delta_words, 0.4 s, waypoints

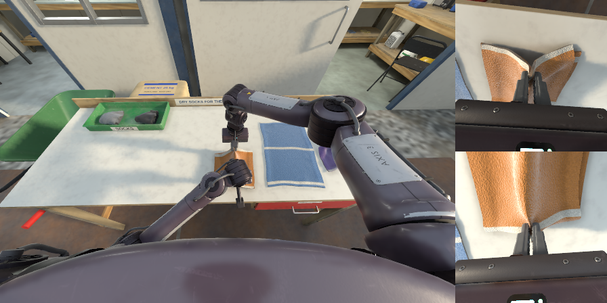R 31 590 439, 0 100 0, -100 0 -3, 4. L 28 593 274, -1 94 33, -100 0 -3, 7. Base. Head 0 54. Camera 1482, 0 81 58, 100 0 0

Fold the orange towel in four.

R right 20 up 47 away 1 tipaway 0 close 1 L right 20 up 47 away 1 tipaway 0 close 1 B500500500
